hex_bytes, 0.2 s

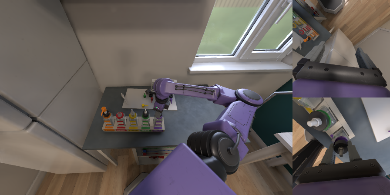R 80 497 345, 0 100 0, 45 0 89, 38. L -399 122 26, 0 100 0, -79 0 -61, 94. Base. Head -38 46. Camera 655, 0 72 69, 100 0 0

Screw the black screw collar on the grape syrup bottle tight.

7F48038028027FF90FA7C800800800800800800000800800800800800
